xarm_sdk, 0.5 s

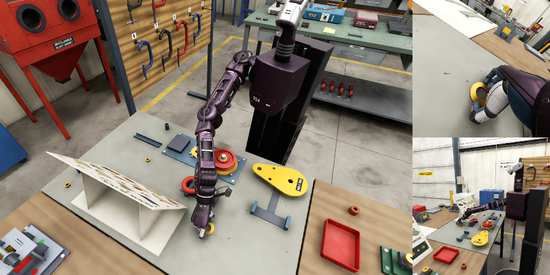R 609 164 -1, -9 23 -97, 93 36 0, 29, tips 13 11 91, 13 67 91, 5 36 61, -8 34 54, -18 33 49. Base. Camera 844 371 787, -50 -50 -71, -72 70 2
arm.set_servo_cartesian([609.4, 164.1, -1.0, 180.0, -14.0, 110.9])
arm.set_gripper_position(301)
arm.move_thumb(13.1, 10.5, 90.9)
arm.move_index(13.0, 66.8, 91.3)
arm.move_middle(5.1, 36.5, 60.8)
arm.move_ring(-8.0, 34.0, 54.2)
arm.move_little(-17.9, 32.7, 48.6)
base.move(0.0, 0.0, 0.0)

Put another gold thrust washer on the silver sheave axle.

arm.set_servo_cartesian([609.8, 164.1, 13.5, 180.0, -14.0, 110.9])
arm.set_gripper_position(130)
arm.move_thumb(13.2, 16.3, 90.0)
arm.move_index(14.0, 61.1, 90.5)
arm.move_middle(5.1, 36.4, 56.2)
arm.move_ring(-7.9, 34.0, 50.8)
arm.move_little(-17.3, 32.7, 45.5)
